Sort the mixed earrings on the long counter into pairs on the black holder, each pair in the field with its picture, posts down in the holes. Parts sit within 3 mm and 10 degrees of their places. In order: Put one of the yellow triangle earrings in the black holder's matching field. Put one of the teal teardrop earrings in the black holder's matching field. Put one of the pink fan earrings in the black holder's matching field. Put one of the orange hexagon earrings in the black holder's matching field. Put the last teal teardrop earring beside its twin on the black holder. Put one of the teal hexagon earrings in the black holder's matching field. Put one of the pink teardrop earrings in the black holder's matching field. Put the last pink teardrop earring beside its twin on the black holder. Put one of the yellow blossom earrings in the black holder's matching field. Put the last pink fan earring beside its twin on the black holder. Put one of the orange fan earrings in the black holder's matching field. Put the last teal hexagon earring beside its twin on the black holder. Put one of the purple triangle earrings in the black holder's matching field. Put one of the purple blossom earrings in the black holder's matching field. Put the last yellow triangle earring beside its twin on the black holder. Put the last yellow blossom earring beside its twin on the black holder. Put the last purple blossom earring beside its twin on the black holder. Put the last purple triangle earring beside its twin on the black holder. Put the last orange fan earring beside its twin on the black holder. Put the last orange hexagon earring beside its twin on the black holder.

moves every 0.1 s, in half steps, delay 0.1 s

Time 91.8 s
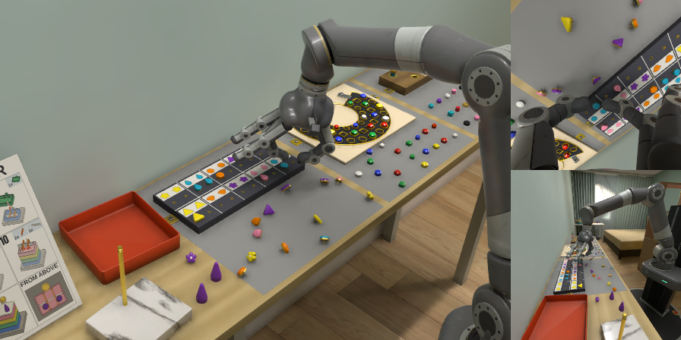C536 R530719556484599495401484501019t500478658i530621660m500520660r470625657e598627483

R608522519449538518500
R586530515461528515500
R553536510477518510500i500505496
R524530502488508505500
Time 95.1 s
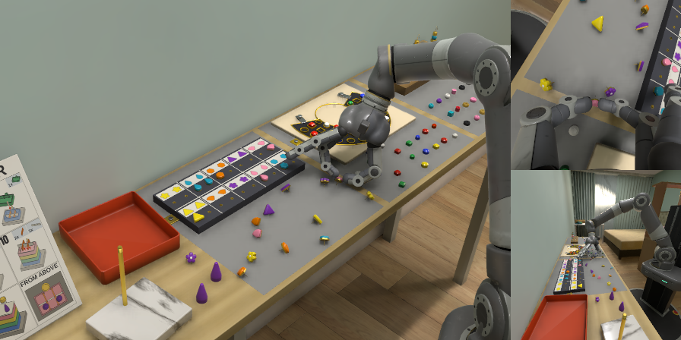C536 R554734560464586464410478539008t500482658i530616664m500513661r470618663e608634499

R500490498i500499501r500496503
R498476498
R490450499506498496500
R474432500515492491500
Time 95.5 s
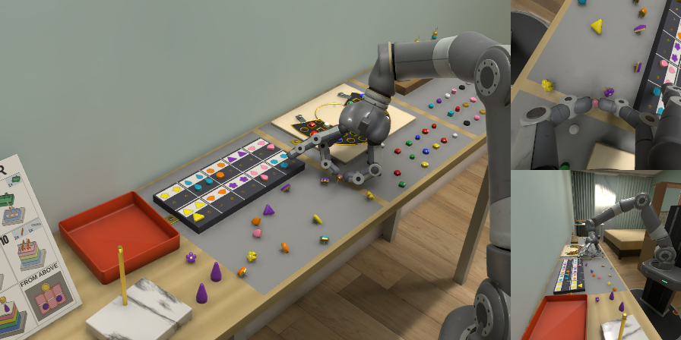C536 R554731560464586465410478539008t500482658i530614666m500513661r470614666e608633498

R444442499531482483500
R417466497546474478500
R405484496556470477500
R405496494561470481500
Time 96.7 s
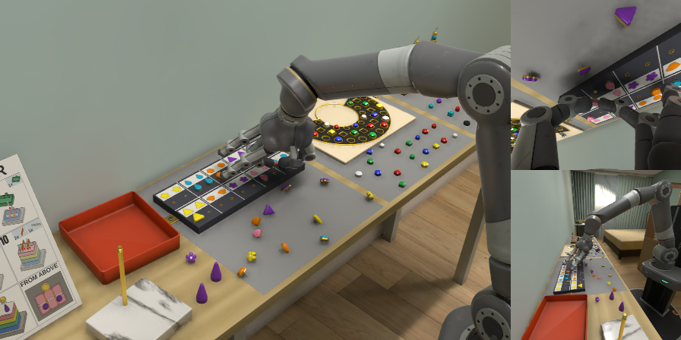C536 R518727560487594533402492485008t500482658i530613666m500513661r470613666e594625475

R502500500
hold
R502500502
hold
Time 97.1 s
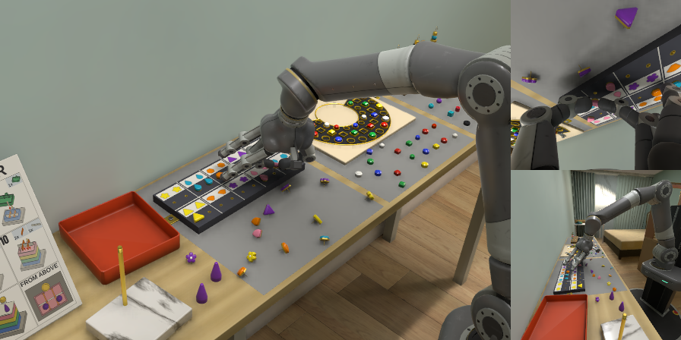C536 R518727560487594533402492485008t500482658i530613666m500513661r470613666e594625475

R500502500502502500500
R498506496506504501500
R498510496508504501500
R500510496506504499500
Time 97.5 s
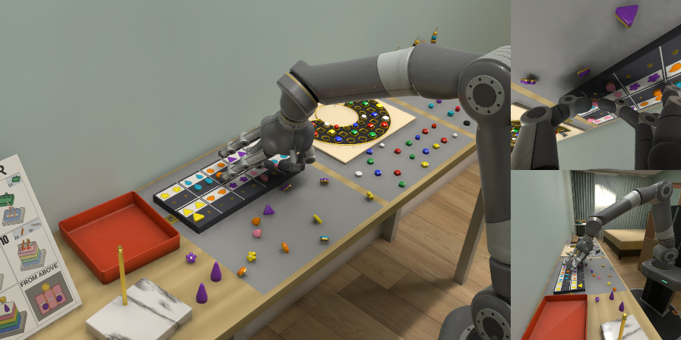C536 R518728560487593535401491486008t500482658i530613666m500513661r470613666e594624474

R500510498504502500500
R500508498
R500506498
R500502500
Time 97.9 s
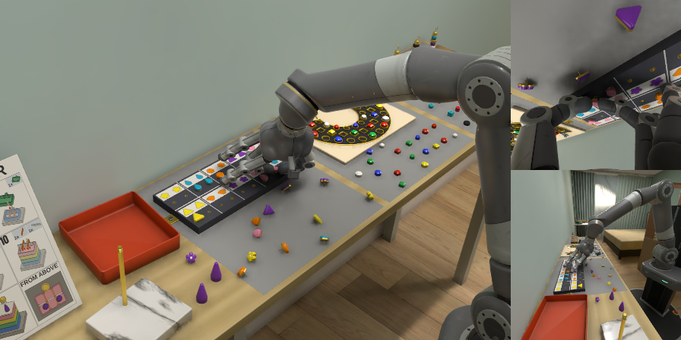C536 R518730559487592538401492487008t500482658i530613666m500513661r470613666e593624473

hold
hold
Rt500502499m500497498
Rt500501500m500499500
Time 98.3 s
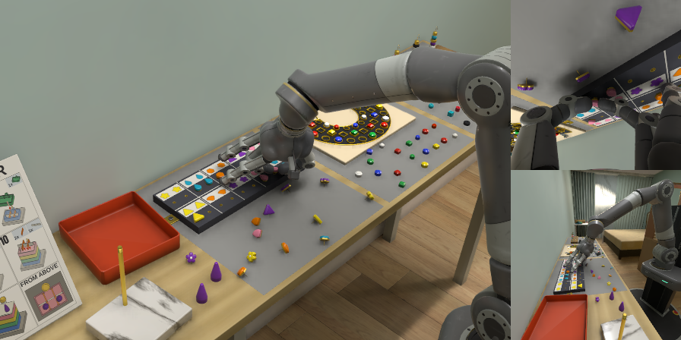C536 R518730559487592538401491487008t500482658i530613666m500513661r470613666e593624473

Rt500499500m500501500
Rt500498500m500502500
Rt500496500m500504500
Rt500497500m500504500
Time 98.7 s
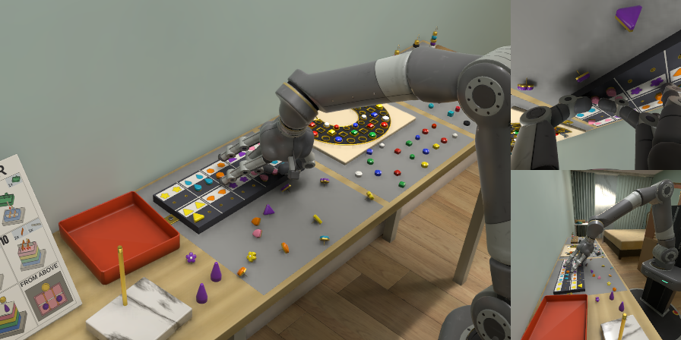C536 R518730559487592538401492487010t500481658i530613666m500514661r470613666e593624473

hold
hold
hold
R500492500
R502482500
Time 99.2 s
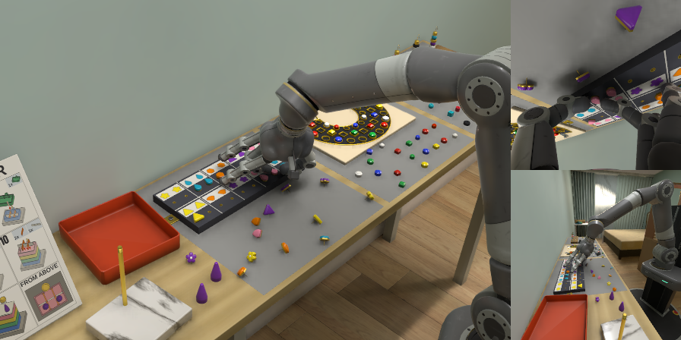C536 R518730559487592538401492487016t500479658i530613666m500518661r470613666e593624473

R504464500498504500500i500503498m500501500r500503498
R510452497492510501500t500501500i500507495r500507495
R528458494482520500500i500509493r500508493
R547474492470532501500t500501500i500507494m500500499r500507494
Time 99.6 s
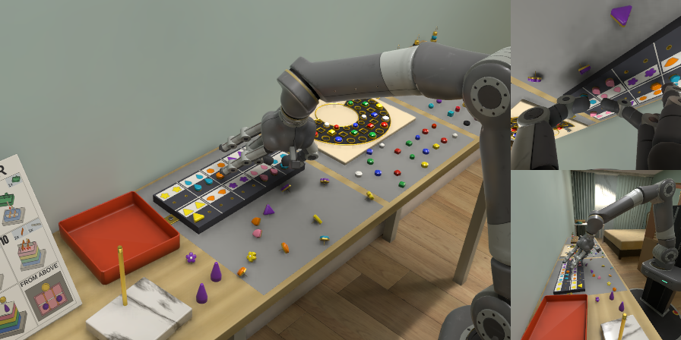C536 R519723559488593536401491491016t500479658i530616664m500518661r470616664e595623471

R565488490458544506500i500505496r500504496
R579498485449554512500
R587500483447558519500i500502498
R589502484450558524500r500505496
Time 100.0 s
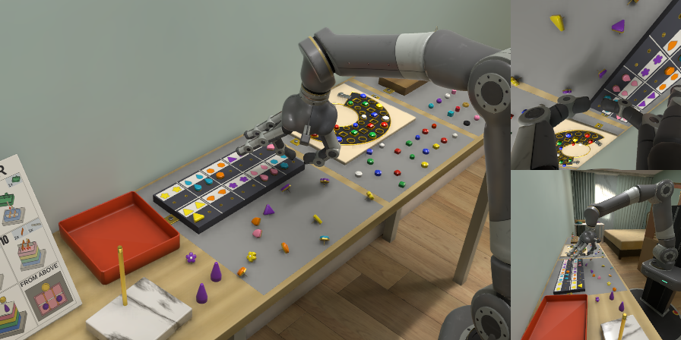C536 R533719556491599511404489526015t500479658i530624657m500518660r470620662e598623474

R589502482452558530500
R593502480457556536500i500504496
R593504480461556541500i500505496r500504496
R590506478468556543500
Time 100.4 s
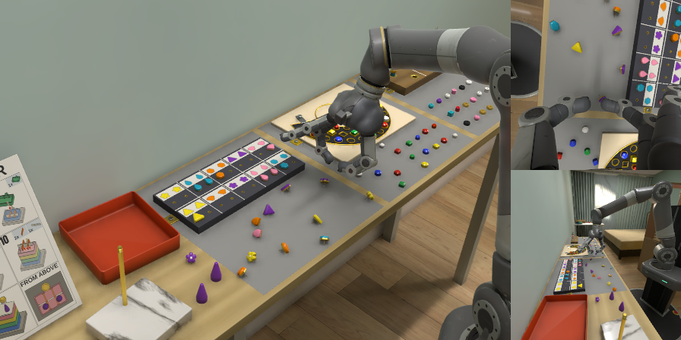C536 R552719551467593485428486568015t500479658i530621660m500518660r470622659e607622474

R579516481475548540500
R561524485485536533500i500501499r500504496
R537532491490522521500r500503497
R518532494495510508500
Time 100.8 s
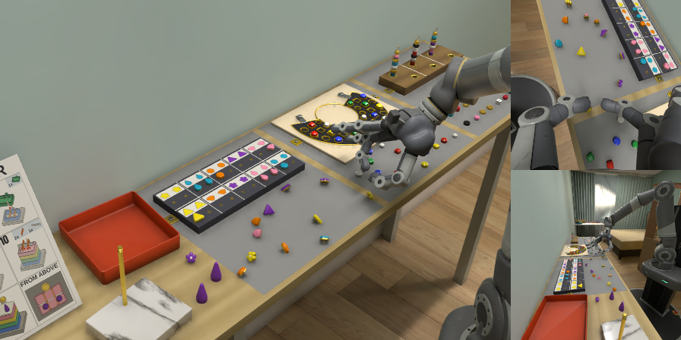C536 R568722547436575487462484591015t500479658i530625656m500518660r470621660e614621471

R506524497498504502500
R502514500
Rr500503497
hold
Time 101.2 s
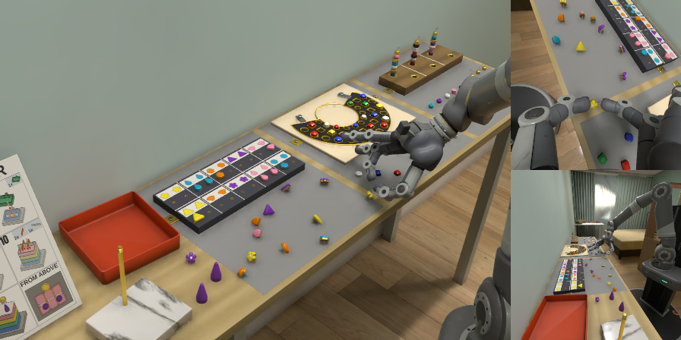C536 R571727547432572488468484593015t500479658i530625656m500518660r470621661e615621473

hold
R500510500t500497500m500504500r500503497e508502505
R500520500
R502522500t500497500m500503500r500503497
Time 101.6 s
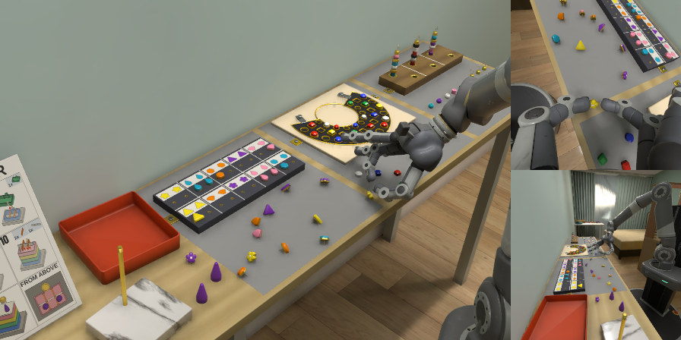C536 R570728547432572488467484593016t500479658i530625656m500519660r470619662e616622474

R500522500r500503497
R500516500r500506494
R500510500
R500506500
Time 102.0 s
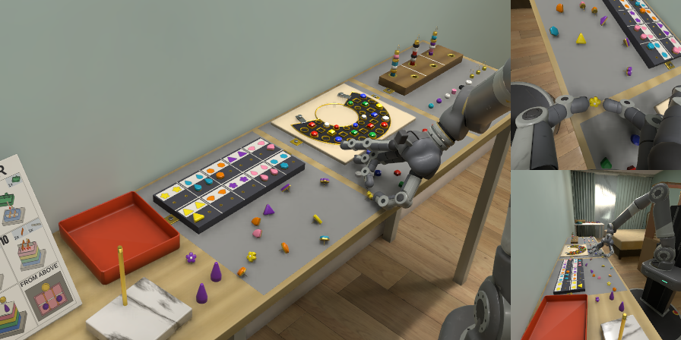C536 R571733547432572488467484593022t500477658i530625656m500522660r470617663e616623477

R500504500
hold
hold
Rt500505500m500496500
Rm500495500
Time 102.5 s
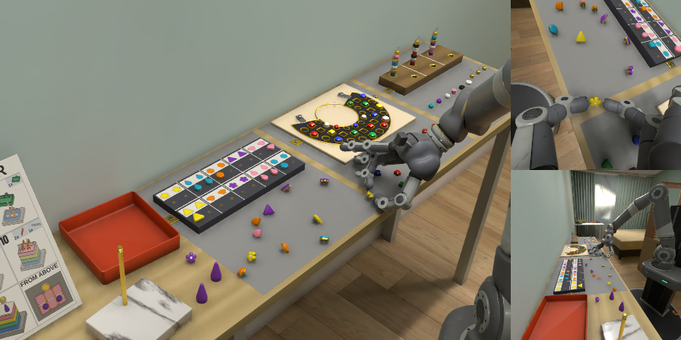C536 R571734547432572488467484593022t500476658i530625656m500522660r470619662e616623477

Rt500505500m500495500
Rt500504500m500495500
Rt500503500m500495500
Rt500499499i500499501m500498499
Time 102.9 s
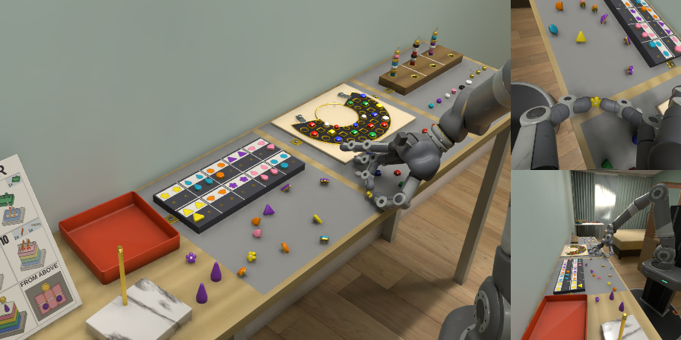C536 R571734547432572488467484593013t500481658i530625656m500517660r470619662e616623477

Rt500499498i500496504m500498498r500503497
Rt500502498i500495505m500496498r500502499
Ri500495504r500501499
Ri500496503m500497499r500501499
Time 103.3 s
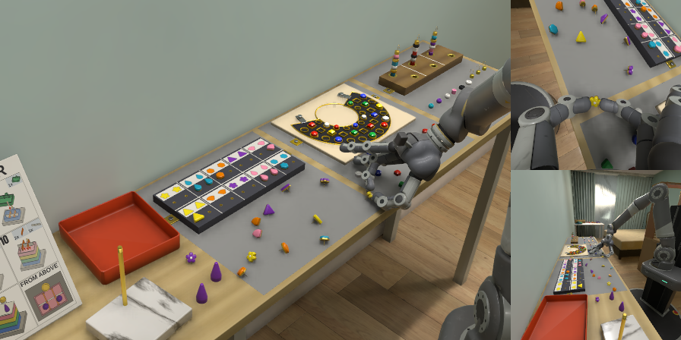C536 R571734547432572488467484593012t500480658i530623659m500516660r470618663e616623477

R500498500i500497502r500499500
R500490500i500495504r500497503
R500476500i500495504r500496503
R498452500500502500500r500495503
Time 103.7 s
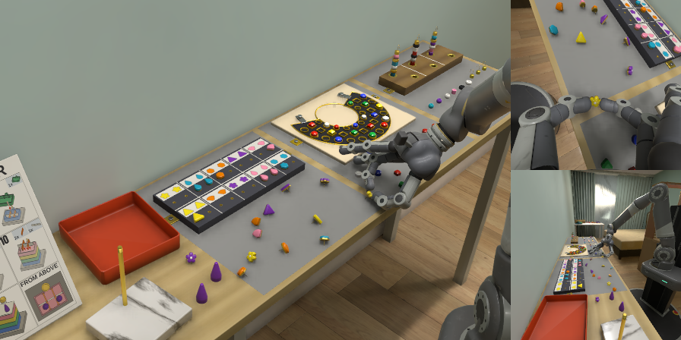C536 R571733547432572488467484593012t500481658i530617663m500516660r470618663e616623476

R492434499500506498500r500498501
R480446496502512496500r500499501
R463468493501520492500
R445486489501532488500
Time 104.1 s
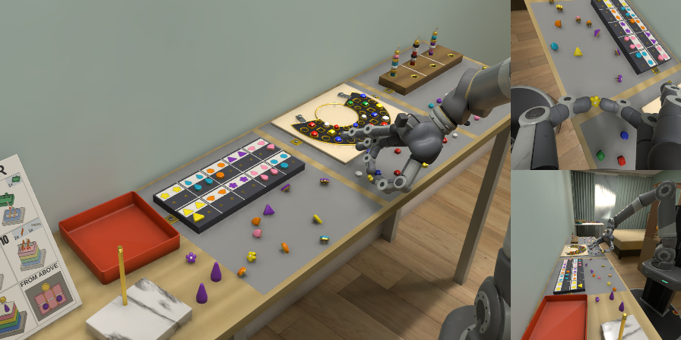C536 R569721546433574492472484595012t500481658i530614666m500516660r470614665e616620467

R431494486501542484500
R433498486501542484500
R441498489499536486500
R447498490499532488500
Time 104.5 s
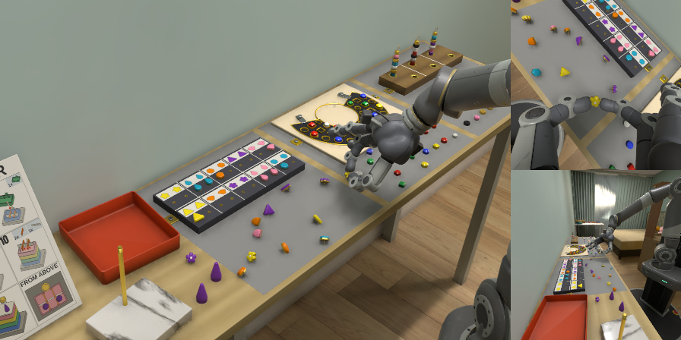C536 R555720544442581510498486599012t500481658i530613666m500516660r470614666e614618452

R447500490499532488500
R447500490499532488500
R449498492497530488500
R449498492495530490500
